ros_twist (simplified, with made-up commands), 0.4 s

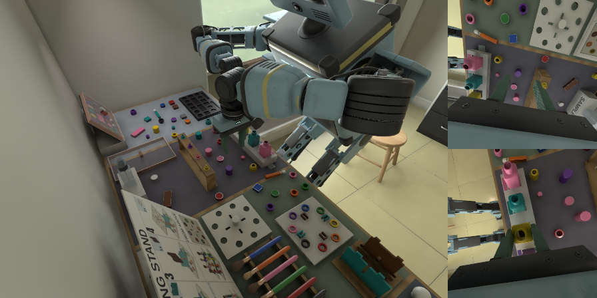R 340 -64 103, -4 42 -90, 100 8 -1, 35. L 480 122 172, 0 0 -100, 100 9 0, 48. Base. Camera 728 602 666, -30 -67 -68, -90 43 -3

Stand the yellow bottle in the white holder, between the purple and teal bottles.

right_twist: {linear: {x: -0.002, y: 0.000, z: -0.042}, angular: {x: 0.00, y: 0.00, z: 0.00}}
right_gripper: {position: 0.029}
left_twist: {linear: {x: 0.000, y: 0.000, z: 0.000}, angular: {x: 0.00, y: 0.00, z: 0.00}}
left_gripper: {position: 0.048}
cmd_vel: {linear: {x: 0.000, y: 0.000}, angular: {z: 0.000}}
